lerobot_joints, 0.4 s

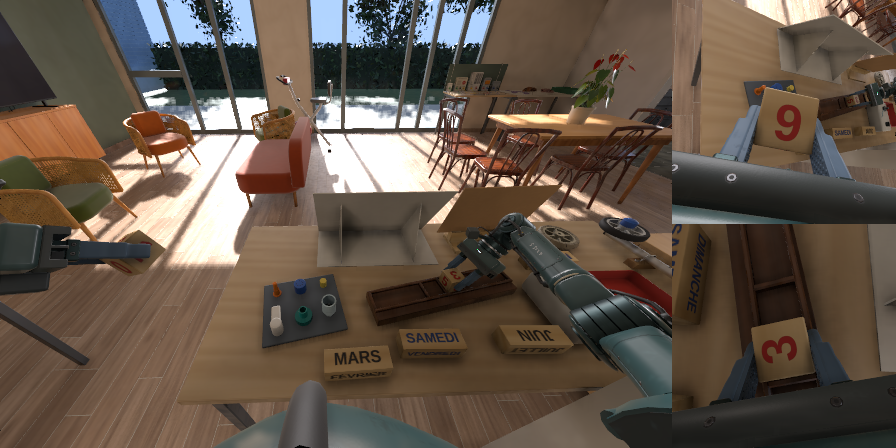R joints 46 42 -29 43 -96 99 -110, 501 -388 62, -9 60 -79, 99 13 0, 47. L joints -10 69 34 133 -83 70 25, 389 278 340, 56 -55 -62, -33 -84 44, 47. Torso joints 423. Base. Camera 115 -8 584, 79 -8 -61, -10 -99 0
{"right_j1.pos": 46.4, "right_j2.pos": 41.8, "right_j3.pos": -29.0, "right_j4.pos": 43.3, "right_j5.pos": -95.8, "right_j6.pos": 98.8, "right_j7.pos": -110.3, "right_grip.pos": 43, "left_j1.pos": -9.6, "left_j2.pos": 68.9, "left_j3.pos": 33.6, "left_j4.pos": 133.0, "left_j5.pos": -82.7, "left_j6.pos": 69.7, "left_j7.pos": 25.5, "left_grip.pos": 43, "t1.pos": 422.7, "forward.pos": 0.0, "left.pos": 0.0, "turn_left.pos": 0.0}

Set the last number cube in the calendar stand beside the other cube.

{"right_j1.pos": 46.7, "right_j2.pos": 41.3, "right_j3.pos": -29.2, "right_j4.pos": 42.0, "right_j5.pos": -95.8, "right_j6.pos": 99.0, "right_j7.pos": -110.9, "right_grip.pos": 62, "left_j1.pos": -9.5, "left_j2.pos": 68.9, "left_j3.pos": 33.7, "left_j4.pos": 133.0, "left_j5.pos": -82.6, "left_j6.pos": 69.8, "left_j7.pos": 25.5, "left_grip.pos": 34, "t1.pos": 422.6, "forward.pos": 0.0, "left.pos": 0.1, "turn_left.pos": 0.0}
